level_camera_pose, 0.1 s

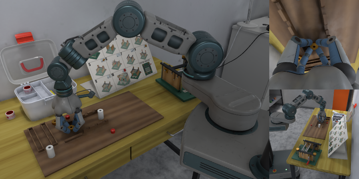R -254 599 694, 0 100 0, -44 0 -90, 21, tips 0 -20 156, 20 0 156, 0 20 156, -19 0 156. Base. Camera 624, 0 52 85, 100 0 0
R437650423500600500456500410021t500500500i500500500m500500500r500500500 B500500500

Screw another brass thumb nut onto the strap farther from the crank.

R437649423500600500456500410006t500508497i487500494m500487494r513500494
